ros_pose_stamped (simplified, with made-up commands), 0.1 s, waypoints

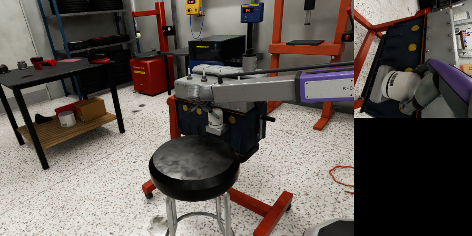R 397 -686 791, -63 13 -76, -19 -98 0, 74, tips 15 2 123, 24 91 123, 6 93 123, -8 28 65, -17 31 57. Camera 941 360 1300, -28 -87 -40, -94 34 -9
pose: {position: {x: 0.3971, y: -0.6859, z: 0.7914}, orientation: {x: -0.935, y: 0.091, z: 0.341, w: 0.036}}
gripper: {position: 0.0744}
thumb: {thumb_x: 0.0147, thumb_y: 0.0024, thumb_z: 0.1227}
index: {index_x: 0.0240, index_y: 0.0910, index_z: 0.1225}
middle: {middle_x: 0.0061, middle_y: 0.0926, middle_z: 0.1232}
ring: {ring_x: -0.0078, ring_y: 0.0283, ring_z: 0.0647}
little: {little_x: -0.0171, little_y: 0.0311, little_z: 0.0566}

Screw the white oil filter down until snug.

pose: {position: {x: 0.3965, y: -0.6825, z: 0.7914}, orientation: {x: -0.935, y: -0.093, z: 0.342, w: -0.031}}
gripper: {position: 0.0894}
thumb: {thumb_x: 0.0147, thumb_y: -0.0066, thumb_z: 0.1217}
index: {index_x: 0.0240, index_y: 0.0980, index_z: 0.1205}
middle: {middle_x: 0.0061, middle_y: 0.1015, middle_z: 0.1232}
ring: {ring_x: -0.0078, ring_y: 0.0283, ring_z: 0.0677}
little: {little_x: -0.0171, little_y: 0.0311, little_z: 0.0606}
